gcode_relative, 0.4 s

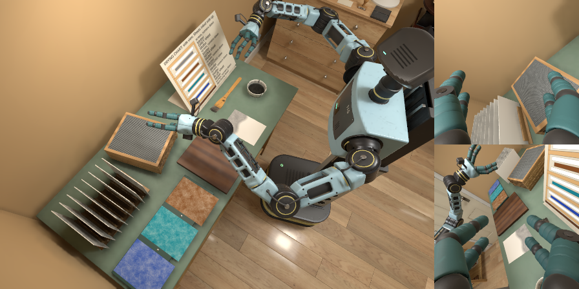R 562 -180 1094, 22 88 -41, 56 -46 -69, 53, tips 19 -33 131, 19 36 131, -19 36 131, -19 -36 131. L 747 232 1113, 95 -13 -28, -30 -56 -77, 112, tips 19 66 131, 19 -66 131, -19 -66 131, -19 66 131. Base. Camera 475 648 1853, 8 -45 -89, -97 -25 4

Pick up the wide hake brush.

T1 G91 G1 X6.2 Y4.6 Z-40.7 A-14.7 B-0.9 C8.9 S16.3
T1 M100 (thumb) 0.0 14.4 0.1
T1 M100 (index) 0.0 -15.5 0.1
T1 M100 (middle) 0.0 -15.5 0.1
T1 M100 (ring) 0.0 15.5 0.1
